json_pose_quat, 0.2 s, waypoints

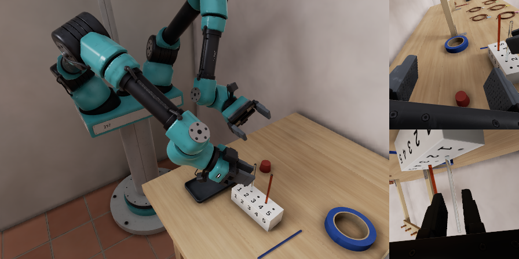R 804 47 116, 58 67 -47, -75 66 1, 24. L 692 181 166, 99 1 -10, -4 -90 -44, 94. Camera 1126 -316 612, -69 43 -58, 56 83 -4
{"right": {"position": [0.804, 0.047, 0.116], "rotation": [0.468, -0.350, 0.781, 0.219], "gripper": 0.024}, "left": {"position": [0.692, 0.181, 0.166], "rotation": [0.155, -0.724, 0.166, -0.651], "gripper": 0.094}}

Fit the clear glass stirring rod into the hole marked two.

{"right": {"position": [0.802, 0.045, 0.118]}}
